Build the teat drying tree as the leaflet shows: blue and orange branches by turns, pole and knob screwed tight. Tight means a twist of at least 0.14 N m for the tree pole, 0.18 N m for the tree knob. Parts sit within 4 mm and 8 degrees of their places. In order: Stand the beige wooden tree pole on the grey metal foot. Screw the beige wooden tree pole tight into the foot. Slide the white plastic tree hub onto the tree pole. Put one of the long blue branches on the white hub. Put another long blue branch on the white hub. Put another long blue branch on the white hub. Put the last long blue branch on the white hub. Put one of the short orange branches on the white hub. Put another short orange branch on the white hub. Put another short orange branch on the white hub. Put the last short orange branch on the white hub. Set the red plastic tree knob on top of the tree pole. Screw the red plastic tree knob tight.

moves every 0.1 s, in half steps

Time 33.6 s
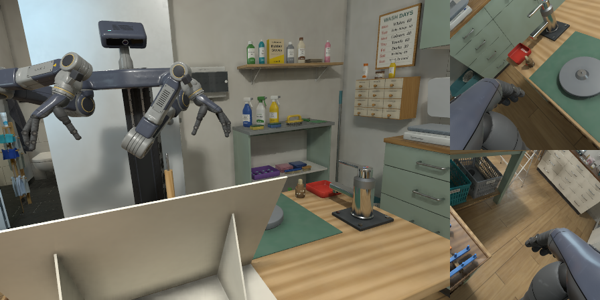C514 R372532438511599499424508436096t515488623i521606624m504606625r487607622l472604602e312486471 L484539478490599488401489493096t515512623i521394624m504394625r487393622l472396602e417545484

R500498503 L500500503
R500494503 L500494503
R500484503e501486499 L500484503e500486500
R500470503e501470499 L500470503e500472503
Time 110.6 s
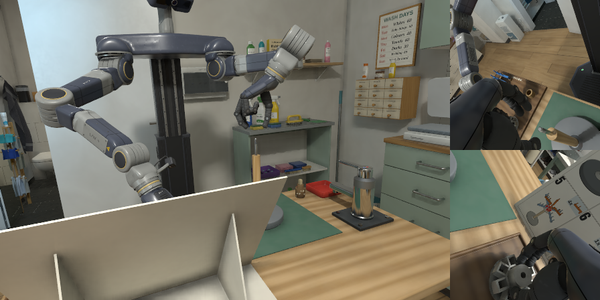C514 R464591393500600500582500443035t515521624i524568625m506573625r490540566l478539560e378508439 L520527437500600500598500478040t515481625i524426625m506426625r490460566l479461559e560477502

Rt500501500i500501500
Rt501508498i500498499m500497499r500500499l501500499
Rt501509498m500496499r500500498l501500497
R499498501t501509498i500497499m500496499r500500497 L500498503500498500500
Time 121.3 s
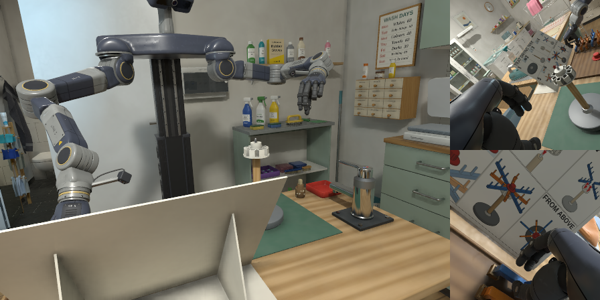C514 R420587365490599491535495406019t515530625i524563626m507564626r490541566l479539560e364501442 L567522470483594470547535581040t515481625i524426625m506426625r490460566l479461559e562488576

R497508503t500502500i500498500m500497500
R499512501
R500516503
R500516503
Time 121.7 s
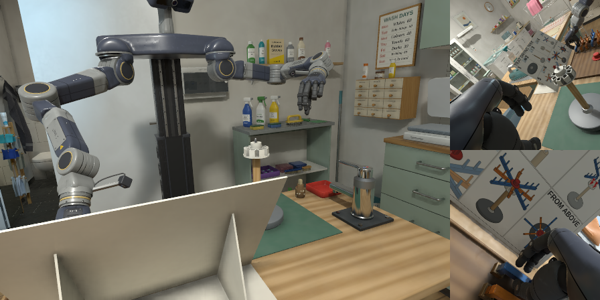C514 R420591365490599491535495406016t515531625i524562626m507562625r490541566l479539559e365503442 L567522470483594470547535581040t515481625i524426625m506426625r490460566l479461559e562488576

R499512501l500500501
hold
hold
hold
Rt500506500i500494500m500495500
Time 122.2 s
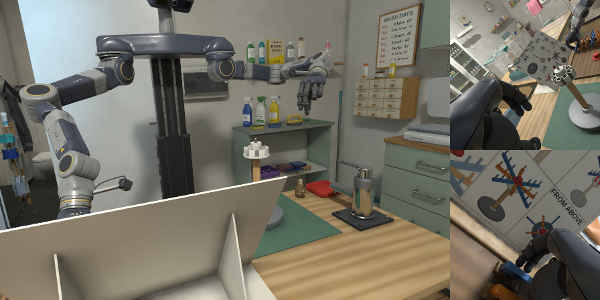C514 R420592365490599491535495406016t515531625i524562626m507562625r490541566l479539560e365504442 L567522470483594470547535581040t515481625i524426625m506426625r490460566l479461559e562488576

hold
R499500501t500506500i500493500m500494500
Rt500503499i499498499m500499499
Rt501510497i499495498m499496498r500500499l500500499
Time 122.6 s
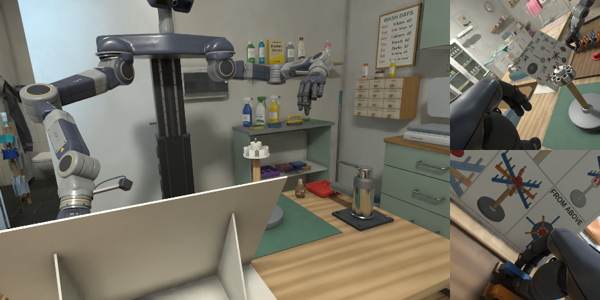C514 R420592365490599491535495406009t515534625i524558626m507558626r490541566l479539560e365504442 L567522470483594470547535581040t515481625i524426625m506426625r490460566l479461559e562488576

Rt502518493i498492496m499493496r500500497l501500497
Rt502522492i498489496m499491496
Rr500500497l501501497
R499492501m500490495r500500497l501500497
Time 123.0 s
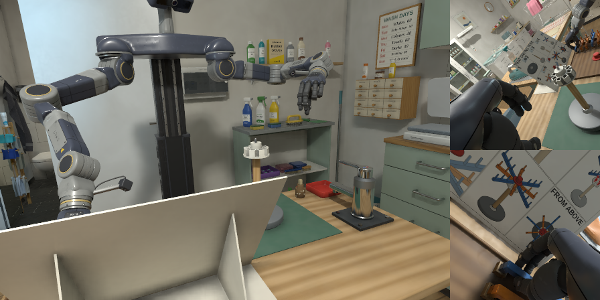C514 R420592365490599491535495406007t515536624i524558626m506558625r490541563l479540556e365504442 L567522470483594470547535581040t515481625i524426625m506426625r490460566l479461559e562488576

R499480501
R499460501r500500497l500500498
R499438504e483460497
R508422511499494499500r500501497l500500498e477448497
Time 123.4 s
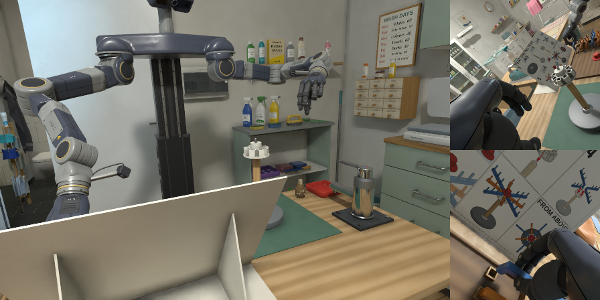C514 R420581365490599491535494407007t515536625i524557626m507558625r490541560l479540554e362500442 L567522470483594470547535581040t515481625i524426625m506426625r490460566l479461559e562488576

R527416527496484499500e477452500
R546420542493476496500m498490496r500501498l500501498e476454504
R559426552492470494500
R564434557493466496500r499501498
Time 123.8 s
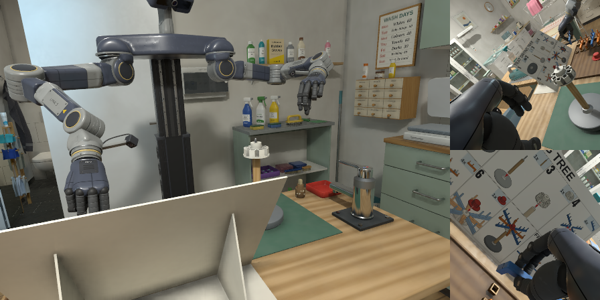C514 R431565374496599484553488416007t515536625i524557626m506558625r490542557l478540552e357490443 L567522470483594470547535581040t515481625i524426625m506426625r490460566l479461559e562488576

R566436559490466496500
R564436557490466496500l500501499
R564436557492464494500e501456496
R567436557492464494500e506450494
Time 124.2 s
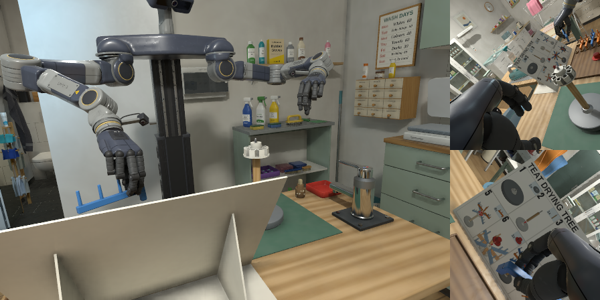C514 R446551386504597476572481434007t515536625i524557626m506558625r490542556l478541551e355482444 L567522470483594470547535581040t515481625i524426625m506426625r490460566l479461559e562488576

R567436557492464494500e514452492
R566436556492466494500e517450492
R564438557492466494500
R570442557493464496500
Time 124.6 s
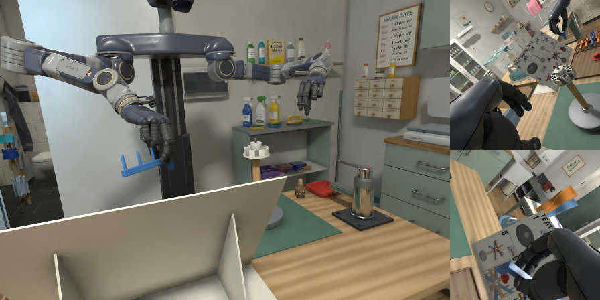C514 R462537399515595472586474456007t515536625i524557626m506558625r490542556l478541551e358472442 L567522470483594470547535581040t515481625i524426625m506426625r490460566l479461559e562488576

R576448555494464500500
R583462551497464503500e562456478
R589474545500464506500e572478474
R593484541503464509500e575500471
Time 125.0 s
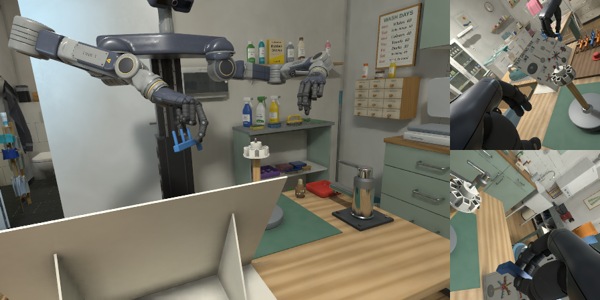C514 R481529409519595476595477482007t515536625i524557626m506558625r490542556l478541551e371462438 L567522470483594470547535581040t515481625i524426625m506426625r490460566l479461559e562488576

R594492539504464510500e581528468
R596498538504464510500e585548470
R594498537504464513500e596550476
R593498538504466513500e602548484
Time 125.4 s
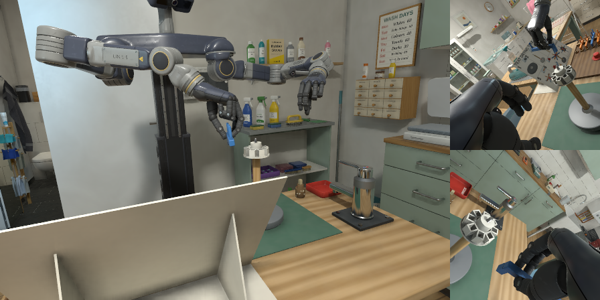C514 R502529417515598484599486508007t515536625i524557626m506558625r490542556l478541551e390469432 L567522470483594470547534581040t515481625i524426625m506426625r490460566l479461559e562488576

R593498538503466511500e612540494
R590502538504466510500e612534506
R583508534504468510500e613532516
R561516525501478507500e587524518
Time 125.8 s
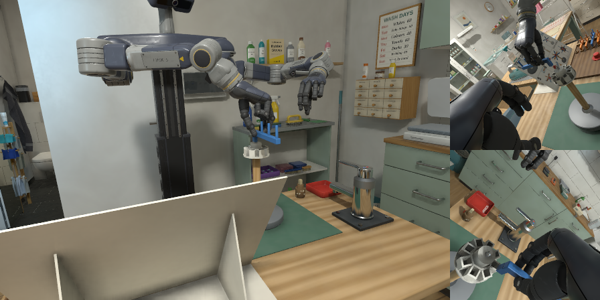C514 R522531425510599490595494531007t515536625i524557626m506558625r490542556l478541551e414477433 L567522470483594470547535581040t515481625i524426625m506426625r490460566l479461559e562488577

R530522513500490503500
R504520504500496500500
R497508500
hold
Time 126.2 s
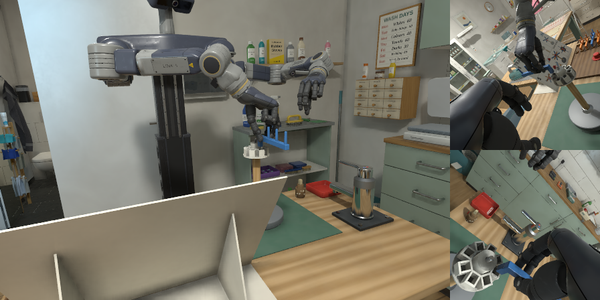C514 R524534425509599491594494534007t515536625i524557626m506558625r490542556l478542551e420480434 L567522470483594470547534581040t515481625i524426625m506426625r490460566l479461559e562488577

hold
R497498503
hold
hold
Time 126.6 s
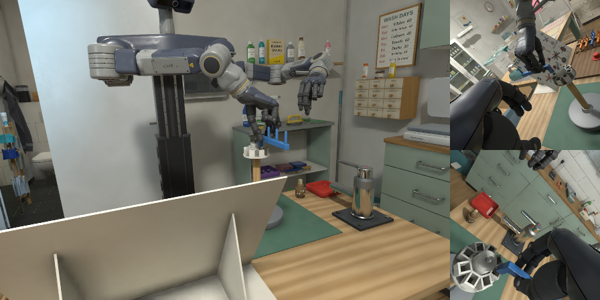C514 R524534425509599491594494534007t515536625i524557626m506558625r490542556l478542551e420480434 L567522470483594470547535581040t515481625i524426625m506426625r490460566l479461559e562488577

hold
hold
R494498500
hold
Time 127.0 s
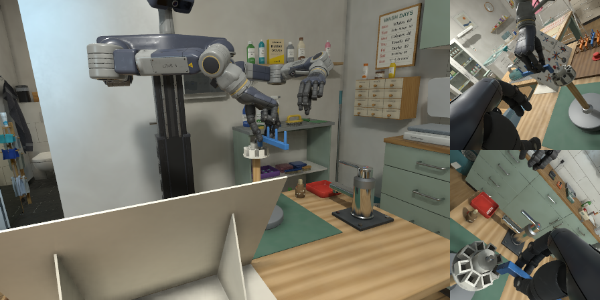C514 R524534425510599491594494534007t515536625i524557626m506558625r490542556l478542551e420480434 L567522470483594470547535581040t515481625i524426625m506426625r490460566l479461559e562488577

hold
hold
R497502503497502500500
R497506506496504499500
R497506506496502499500
